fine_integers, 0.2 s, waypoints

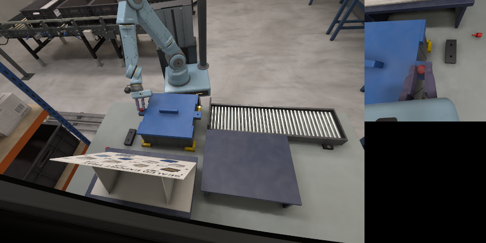R 441 -195 155, 79 6 -61, 8 -100 1, 16. Base. Camera 1034 102 813, -59 -8 -80, 2 99 -12
44108,-19457,15518,-27898,-1162,-13737,1577,0,0,0

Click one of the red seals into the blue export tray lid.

44146,-19432,15260,-27897,-1155,-13732,49,4,50,-1
